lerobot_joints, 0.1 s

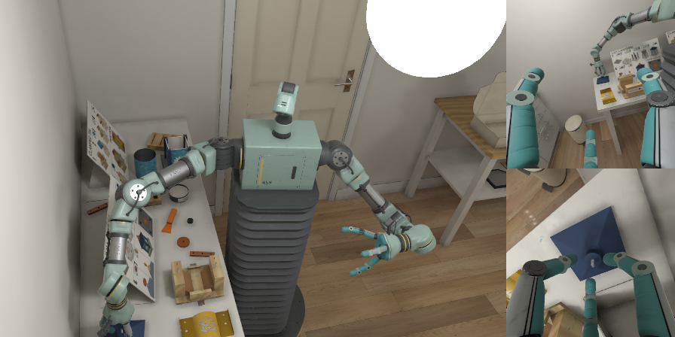R joints 100 53 -141 61 -78 66 -58, 520 -535 83, 0 0 -100, -80 -59 0, 45, tips 0 -31 147, 27 15 147, -26 15 147. L joints 25 44 4 110 -83 89 -149, 441 204 368, 17 -98 -7, -96 -18 22, 142, tips 0 82 147, 71 -41 147, -71 -41 147. Torso joints 459. Base. Camera 1340 -293 1491, -75 12 -65, 8 99 9
{"right_j1.pos": 99.7, "right_j2.pos": 52.9, "right_j3.pos": -140.5, "right_j4.pos": 61.4, "right_j5.pos": -78.4, "right_j6.pos": 66.5, "right_j7.pos": -57.9, "right_grip.pos": 32, "right_thumb_x.pos": 0.0, "right_thumb_y.pos": -30.9, "right_thumb_z.pos": 146.6, "right_index_x.pos": 26.6, "right_index_y.pos": 15.2, "right_index_z.pos": 146.8, "right_middle_x.pos": -26.5, "right_middle_y.pos": 15.3, "right_middle_z.pos": 147.1, "left_j1.pos": 24.6, "left_j2.pos": 43.6, "left_j3.pos": 3.9, "left_j4.pos": 110.4, "left_j5.pos": -83.2, "left_j6.pos": 88.8, "left_j7.pos": -148.9, "left_grip.pos": 100, "left_thumb_x.pos": 0.0, "left_thumb_y.pos": 82.0, "left_thumb_z.pos": 146.6, "left_index_x.pos": 71.1, "left_index_y.pos": -41.0, "left_index_z.pos": 146.5, "left_middle_x.pos": -71.1, "left_middle_y.pos": -41.0, "left_middle_z.pos": 146.5, "t1.pos": 458.9, "forward.pos": 0.0, "left.pos": 0.0, "turn_left.pos": 0.0}

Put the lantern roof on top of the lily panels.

{"right_j1.pos": 99.6, "right_j2.pos": 52.8, "right_j3.pos": -140.7, "right_j4.pos": 61.3, "right_j5.pos": -78.2, "right_j6.pos": 66.4, "right_j7.pos": -57.9, "right_grip.pos": 32, "right_thumb_x.pos": 0.0, "right_thumb_y.pos": -31.0, "right_thumb_z.pos": 146.6, "right_index_x.pos": 27.1, "right_index_y.pos": 15.0, "right_index_z.pos": 146.8, "right_middle_x.pos": -26.6, "right_middle_y.pos": 15.4, "right_middle_z.pos": 147.1, "left_j1.pos": 24.5, "left_j2.pos": 43.6, "left_j3.pos": 3.9, "left_j4.pos": 110.4, "left_j5.pos": -83.2, "left_j6.pos": 88.8, "left_j7.pos": -148.9, "left_grip.pos": 100, "left_thumb_x.pos": 0.0, "left_thumb_y.pos": 82.0, "left_thumb_z.pos": 146.6, "left_index_x.pos": 71.1, "left_index_y.pos": -41.0, "left_index_z.pos": 146.5, "left_middle_x.pos": -71.1, "left_middle_y.pos": -41.1, "left_middle_z.pos": 146.5, "t1.pos": 458.9, "forward.pos": 0.0, "left.pos": 0.1, "turn_left.pos": 0.0}
